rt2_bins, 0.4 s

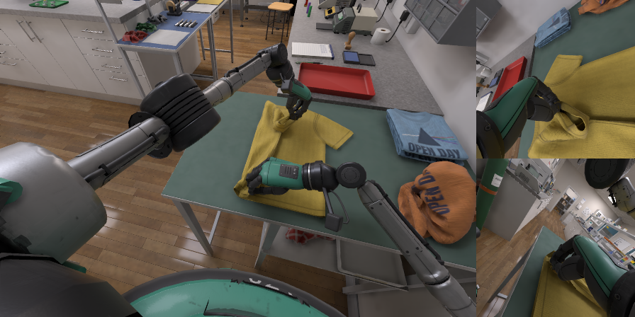R 333 41 932, 0 42 -91, 1 91 42, 0, tips 15 51 119, 21 56 125, 4 56 125, -12 51 121, -28 53 109. L 638 -24 949, -1 3 -100, -37 93 3, 0, tips 16 -47 122, 17 -58 126, 4 -52 124, -12 -49 122, -28 -51 109. Base. Head 15 50. Camera 93 20 1383, 59 17 -79, 26 -97 -1

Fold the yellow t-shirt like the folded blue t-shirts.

0 128 123 123 128 128 128 255 128 128 128 128 128 128 128 128 128 128 128 128 128 128 128 127 112 120 125 126 130 255 128 128 128 128 128 128 128 128 128 128 128 128 128 128 128 128 128 128 128 128
